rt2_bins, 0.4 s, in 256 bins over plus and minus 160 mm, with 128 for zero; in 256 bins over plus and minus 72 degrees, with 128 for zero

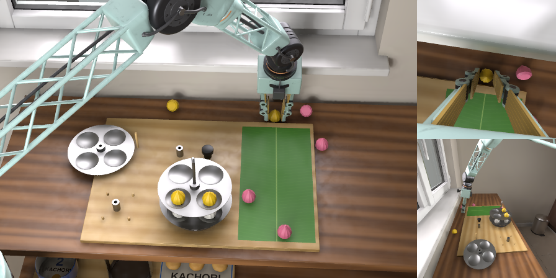R 765 -698 32, 23 1 -97, 3 -100 0, 37. Base. Camera -663 -647 1509, 66 7 -75, 8 -100 -2

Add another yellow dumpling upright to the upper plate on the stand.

0 125 128 147 128 137 128 203 128 128 128
